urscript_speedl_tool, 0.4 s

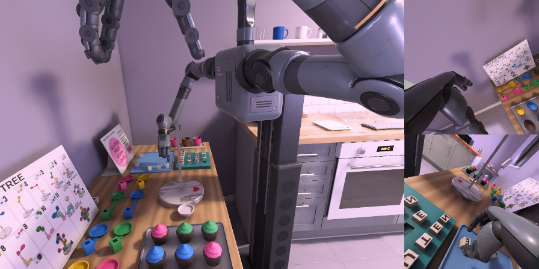R -212 490 1070, 1 100 0, 3 0 -100, 17, tips 17 23 123, 26 69 125, 6 44 75, -13 40 67. L -64 -22 281, 0 100 0, 97 0 23, 96, tips 17 13 122, 29 -106 123, 6 -107 125, -18 -107 121. Base. Camera 549, -1 31 95, 100 3 0

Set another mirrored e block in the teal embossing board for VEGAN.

speedl(in_tool([-0.014, 0.006, 0.008, 0.00, -0.02, -0.03]), a=5) # right
rq_move(212) # right
set_thumb([0.000, 0.000, 0.000]) # right
set_index([0.000, 0.000, 0.000]) # right
set_middle([0.000, 0.000, 0.000]) # right
set_ring([0.000, 0.000, 0.000]) # right
speedl(in_tool([0.000, 0.000, 0.000, 0.00, 0.00, 0.00]), a=5) # left
rq_move(0) # left
set_thumb([0.000, 0.000, 0.000]) # left
set_index([0.000, 0.000, 0.000]) # left
set_middle([0.000, 0.000, 0.000]) # left
set_ring([0.000, 0.000, 0.000]) # left
set_base([0.000, 0.000, 0.000])
